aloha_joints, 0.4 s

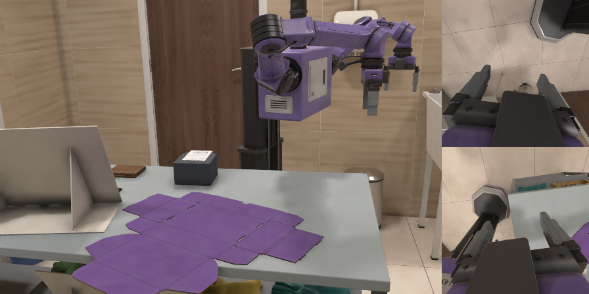R joints 156 58 41 127 -28 -100 61, 380 -231 222, 0 0 -100, 37 -93 0, 94. L joints 152 61 46 127 -29 -103 -4, 381 231 221, 0 0 -100, -100 0 0, 94. Torso joints 726. Base. Camera 723 -1635 493, -52 81 -26, 85 53 -4
[2.647, 1.057, 0.807, 2.221, -0.507, -1.793, -0.062, 1.00, 2.727, 1.009, 0.720, 2.219, -0.490, -1.738, 1.073, 1.00, 0.726, 0.000, 0.000, 0.000]

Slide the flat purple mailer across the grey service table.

[2.646, 1.056, 0.807, 2.220, -0.507, -1.792, -0.064, 1.00, 2.725, 1.008, 0.720, 2.217, -0.491, -1.737, 1.072, 1.00, 0.726, 0.018, 0.000, 0.000]
